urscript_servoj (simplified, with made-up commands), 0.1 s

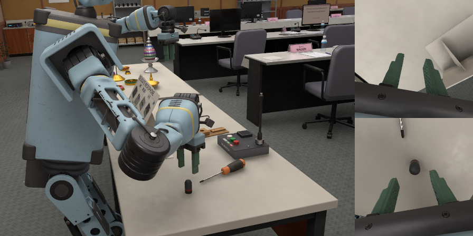R joints 42 60 -48 133 60 -96 33, 305 -275 93, 0 1 -100, 47 -89 -1, 52. L joints 118 70 -89 106 -82 102 166, 422 402 331, 1 0 -100, -76 -65 -1, 34. Torso joints 492. Base. Camera 28 -1245 608, 23 92 -33, 96 -26 -4
right: servoj([0.7244, 1.0512, -0.8317, 2.3286, 1.0521, -1.6815, 0.5699])
right: rq_move(133)
left: servoj([2.0584, 1.2304, -1.5527, 1.8459, -1.4243, 1.7768, 2.9055])
left: rq_move(176)
set_torso([0.492])
set_base([0.000, 0.000, 0.0000])

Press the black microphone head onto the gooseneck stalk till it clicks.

right: servoj([0.7201, 1.0459, -0.8409, 2.3186, 1.0405, -1.6814, 0.5666])
right: rq_move(145)
set_base([0.000, 0.000, 0.0003])
